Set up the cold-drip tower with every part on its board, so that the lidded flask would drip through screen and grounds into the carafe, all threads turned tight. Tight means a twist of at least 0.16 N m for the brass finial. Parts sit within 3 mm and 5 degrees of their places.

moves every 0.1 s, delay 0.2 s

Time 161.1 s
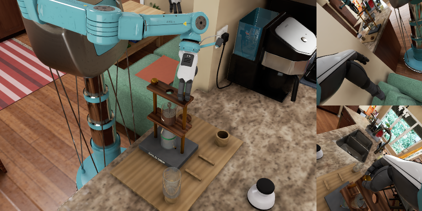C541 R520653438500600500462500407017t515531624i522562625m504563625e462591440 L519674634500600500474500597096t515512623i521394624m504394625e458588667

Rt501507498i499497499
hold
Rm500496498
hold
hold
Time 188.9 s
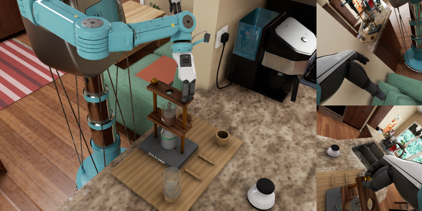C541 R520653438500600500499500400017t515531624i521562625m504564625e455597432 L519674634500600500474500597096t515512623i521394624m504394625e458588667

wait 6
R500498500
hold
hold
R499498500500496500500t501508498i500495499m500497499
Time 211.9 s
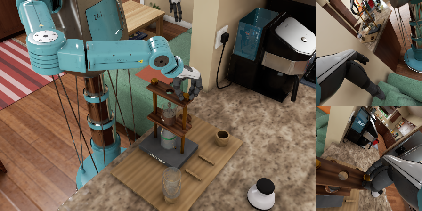C541 R519653437500600500591500542016t514531624i521564625m504560625e429597413 L519674634500600500474500597096t515512623i521394624m504394625e458588667

R500500500500501500500t503519494i500485495
R500500500500511500500e496492498
R499500500499526500500
R499500500500524500500
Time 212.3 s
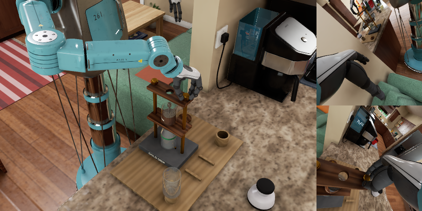C541 R519653437500600500593500536016t514531624i522564626m504560625e428596413 L519674634500600500474500597096t515512623i521394624m504394625e457588667

R500500500500512500500t504521493i498484495
Rt504522492i498484494
Rt504519494i498486495m501495498
R500500500500500500500
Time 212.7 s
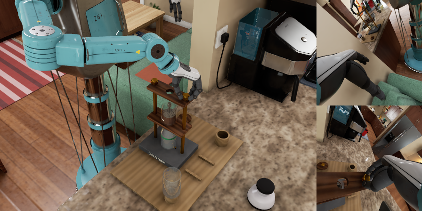C541 R519653437500600500599500515015t514531624i522563626m504560625e427594413 L519674634500600500474500597096t515512623i521394624m504394625e457589667

R500500500500511500500
R500500500500526500500m500495498
R500500501500524500500
R500500501500512500500
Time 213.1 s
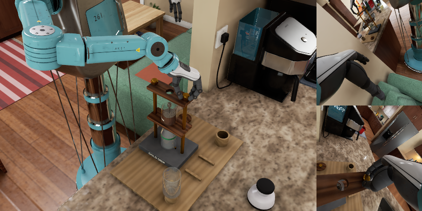C541 R519653437500600500600500498016t515531624i522564625m504560625e428593413 L519674634500600500474500597096t515512623i521394624m504394625e457589667

hold
R500500500
Rt505520493i499485495
R500500500500511500500
R500500500500526500500t505519493i498486495
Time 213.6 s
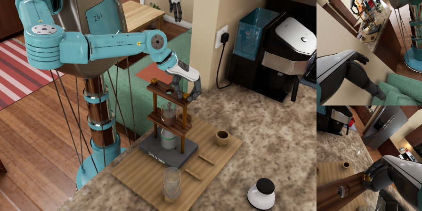C541 R519653438500600500599500487016t514531624i522563625m504560625e428593413 L519674634500600500474500597096t515512623i521394624m504394625e457589667

R501500500500525499500
hold
R500500500500503500500t504520493i499485495
Rt505523492i499483494
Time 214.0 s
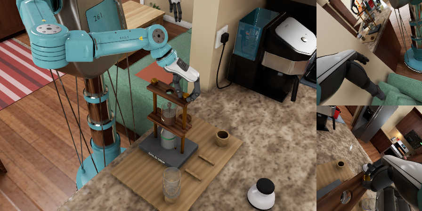C541 R519653438500600500592500461016t515531624i521563625m504559625e431594414 L519674634500600500474500597096t515512623i521394624m504394625e457589667

Rt505526490i499481493m501494498
Rt505527489i499480492m501493497
R500500500500511500500
R500500500500526500500t505523492i499483494m500495498e516496508
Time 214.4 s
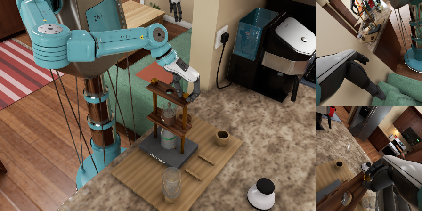C541 R519653438500600500592500460015t515531624i521563625m504559625e432594414 L519674634500600500474500597096t515512623i521394624m504394625e457589667

R500500500500524500500t505519494i498485495m500496499
R500500500500512500500
R500500500t507523492i498484494m501494498
Rt507526490i498482493m501493497
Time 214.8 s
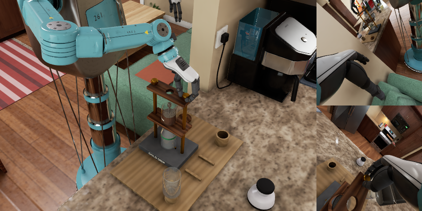C541 R519653438500600500578500437015t513531624i522563625m504560626e437593417 L519674634500600500474500597096t515512623i521394624m504394625e457588667

Rt507527489i498481492
R500500500500508500500
R500500500500520500500t508527489
R500500500500519500500
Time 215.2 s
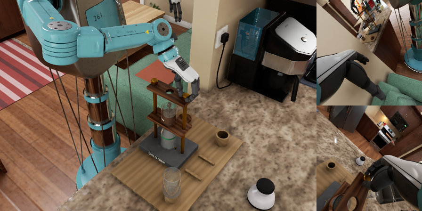C541 R519653438500600500575500434015t514532624i522563625m504560626e438593418 L519674634500600500474500597096t515512623i521394624m504394625e457588667

hold
hold
R499500500500509501500
R499500500500517501500
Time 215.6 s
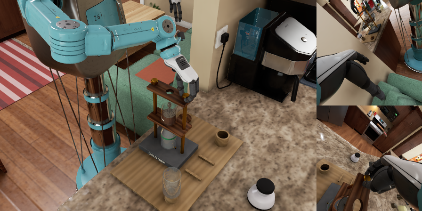C541 R519653438500600500563500422015t514532624i522562625m504560626e441593420 L519674634500600500474500597096t515512623i521394624m504394625e457588667

R499500500500513500500
hold
R499500500500501500500
R499500500t510527489m500492496
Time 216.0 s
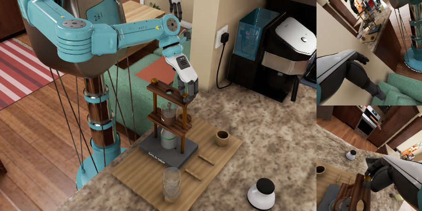C541 R519653438500600500550500413015t513532624i523563625m504560626e444594422 L520674634500600500474500597096t515512623i521394624m504394625e457588667

R499500500500502500500
R500500500500509500500
R500500500500516500500
R500499500500512500500
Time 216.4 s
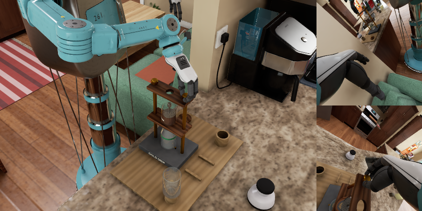C541 R519653438500600500546500411015t514532624i523563625m504560625e445594423 L519674634500600500474500597096t515512623i521394624m504394625e457588667

R501499500500505500500
hold
hold
R500500501500509500500t511527489i498480492m500493498
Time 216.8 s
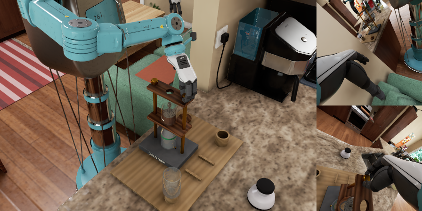C541 R519653438500600500536500407014t513532624i522562625m504560625e448595425 L519674634500600500474500597096t515512623i521394624m504394625e457588667

R500500501500516500500e513499511
R500500501500513500500
hold
Rt513527489
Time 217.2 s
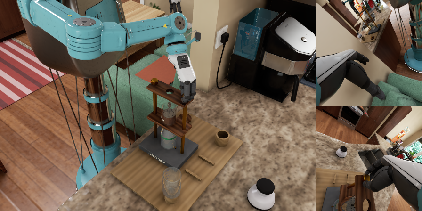C541 R519653438500600500521500402014t513532624i523562625m504560626e450595427 L519674634500600500474500597096t515512623i521394624m504394625e458588667

hold
R500500501500502500500
R500500501500509500500
R500500500500516501500
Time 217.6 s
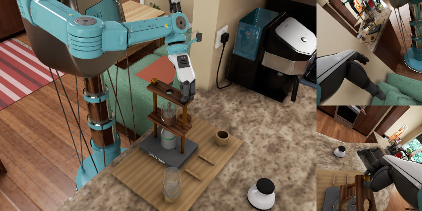C541 R519653438500600500520500402013t513532624i523562625m504559626e451595427 L519674634500600500474500597096t515512623i521394624m504394625e458588667

R500499500500513501500t514527488i496479491m501495497
hold
Rm500497499
Ri500479492m500498499
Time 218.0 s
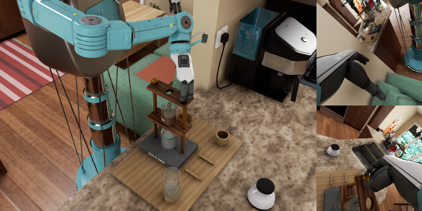C541 R519653438499600500505500400013t513532624i520564625m504557624e453596430 L519674634500600500474500597096t515512623i521394624m504394625e458588667

R501499500500500500500t510521492i501484495m500499500
R501499500500497500500t503507498i500494498
R501499500500494499500t499499500i499500500m500501500
R501499500500495499500t499498500i499501500
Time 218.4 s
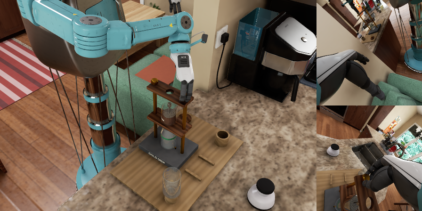C541 R519653438499600500507500400013t515533624i521565625m504557625e453596430 L519674634500600500474500597096t515512623i521394624m504394625e458588667

R501499500500498500500t500498500i499501500m500502500
Rt500498500i499502500m500503500
Rt501494500i499505500m501509500
Rt501491500i501510499m501515499
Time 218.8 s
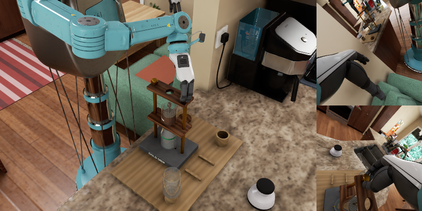C541 R519653438500600500512500401018t514530624i519567626m504559625e452595429 L519674634500600500474500597096t515512623i521394624m504394625e458588667

Ri502507500m501516500
Ri502503500m500508501
R500497500t501497501i501500501m500503501
R500490500t501492501i500505500m500505501
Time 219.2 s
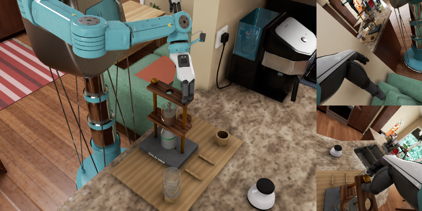C541 R519653438500600500512500401039t514522624i520575625m505575625e452595429 L519674634500600500474500597096t515512623i521394624m504394625e458588667

R498483498500499500500t501487501i500512500m500511500
R492481490500495500500t500484500i500516500m500516500
R484486481500490500500t500485500i500514500m500514500
R477500472500486500500e463495472
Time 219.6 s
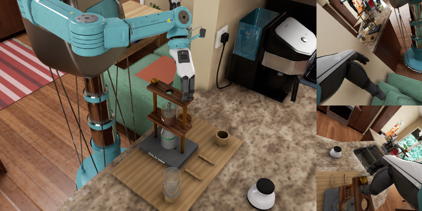C541 R518647437500600500515500401060t515510625i521585626m504584626e450592427 L519674634500600500474500597096t515512623i521394624m504394625e458588667

R473515467500485501500e458500472
R474525466500486500500
R476531468501487500500
R479536471501490500500
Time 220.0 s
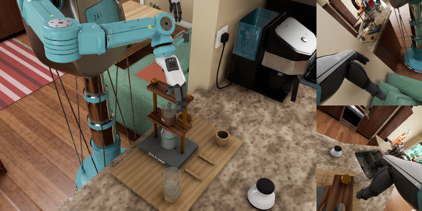C541 R508651423500600499535499406078t515500625i521593626m504593626e434593415 L519674634500600500474500597096t515512623i521394624m504394625e458588667

R483539472500493500500
R488541472500494500500
R494541471500494500500e490513498
R503540470500492500500
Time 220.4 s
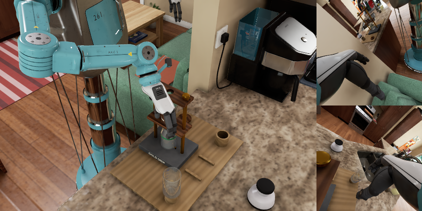C541 R500668411500600500546500411078t515500625i521593626m504593626e421599411 L519674634500600500474500597096t515512623i521394624m504394625e457588667

R510537469499489500500
R514532470499488500500
R516525474500489499500
R515517481500492499500
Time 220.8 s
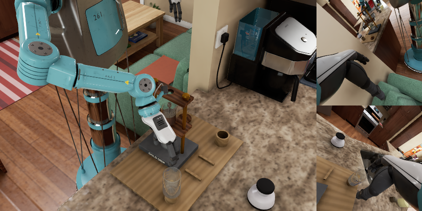C541 R503683398499600500558500419078t515500625i521593626m504593626e422605412 L519674634500600500474500597096t515512623i521394624m504394625e458588667

R511509488500495499500
R505504495
hold
hold
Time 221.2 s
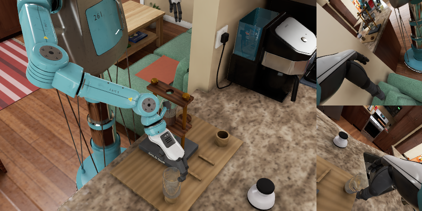C541 R508688393500600500565500424078t515500625i521593626m504593626e426608413 L519674634500600500474500597096t515512623i521394624m504394625e458588667

hold
hold
R501506500
R501514499
R500520499
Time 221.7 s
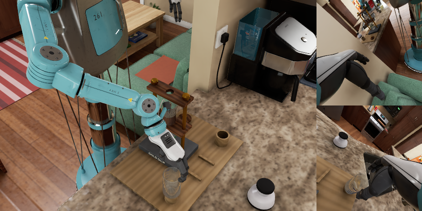C541 R508689393500600500565500424078t515500625i521593626m504593626e426608414 L519674634500600500474500597096t515512623i521394624m504394625e458588667

R500522499e508509505
R500518500500499500500
R500513500
R500507500
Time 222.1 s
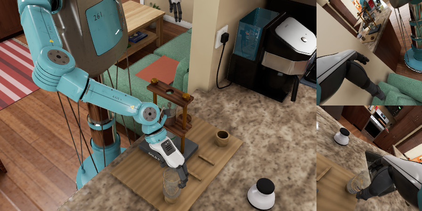C541 R508698392500600500565500424078t515500625i521593626m504593626e429612416 L519674634500600500474500597096t515512623i521394624m504394625e457588667

hold
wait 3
Rt500504500i500496500m500495500
R500501500t500509500i500491500m500489500
Rt500510500i500490500m500488500
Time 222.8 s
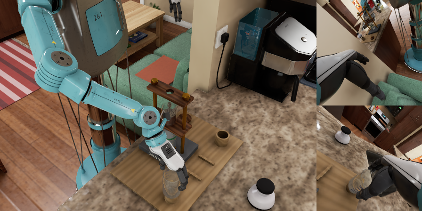C541 R508699392500600500566500425078t515500625i521593626m504593626e429613416 L519674634500600500474500597096t515512623i521394624m504394625e457588667

R500501500t500510500i500490500m500488500
R500501500t500509500i500490500m500495500
Rt500503500i500496500m500500499
Rt500501499m500498499
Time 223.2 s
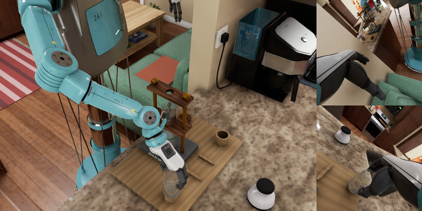C541 R508700392500600500566500425056t515510625i521582626m504581626e429613416 L519674634500600500474500597096t515512623i521394624m504394625e457588667

Rt501512499i500493499m500494499
Rt501522497i500486497m500490498
Rt501526496i500484497m500490498
Rt502528495i500482497m500488498
hold
Ri499483497
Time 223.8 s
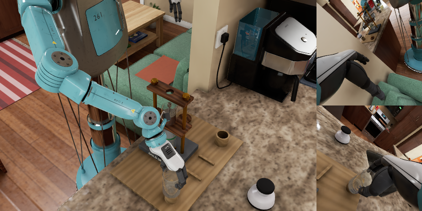C541 R508700392500600500566500425052t515511624i522578625m504579625e429614416 L519674634500600500474500597096t515512623i521394624m504394625e457588667

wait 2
R500491500
R500482500
R500475500
R500472501
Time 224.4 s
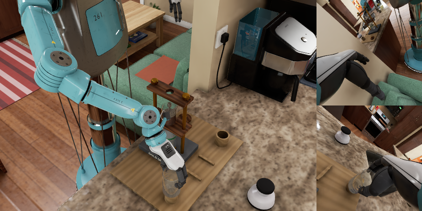C541 R508696392500600500566500425052t516511624i521578625m504579626e428612415 L519674634500600500474500597096t515512623i521394624m504394625e457588667

R500465502500499500500
R499460504500498500500e489478492
R498454511500494500500e486475492
R497450517500490500500e483475492
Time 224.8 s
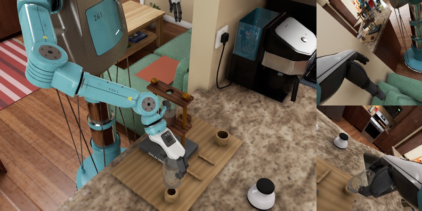C541 R508682393500600500567500425052t516511624i521578625m504579626e424605412 L519674634500600500474500597096t515512623i521394624m504394625e457588667

R496447521500488500500
R495447522500488501500
R496446521501488501500
R497447521501488500500
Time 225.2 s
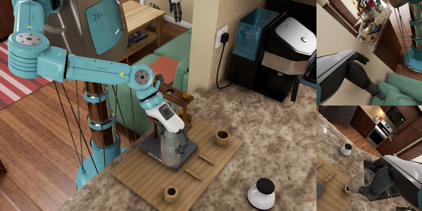C541 R506661401500600499578499437052t516511624i521578625m504579626e416595409 L519674634500600500474500597096t515512623i521394624m504394625e458588667

R497448521500488500500e489480499
R496448522500488500500e492480500
R497449525500487501500e495481501
R498452530501485501500
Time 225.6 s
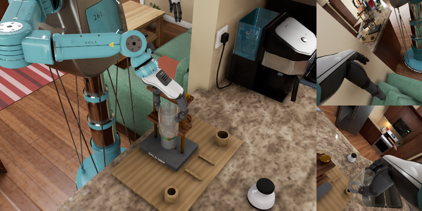C541 R504638410500600499587499451052t516511624i521578625m504579626e411587408 L519674634500600500474500597096t515512623i521394624m504394625e458588667

R500459538501483500500
R502469545500482500500
R504482550500481500500
R506493552500481500500
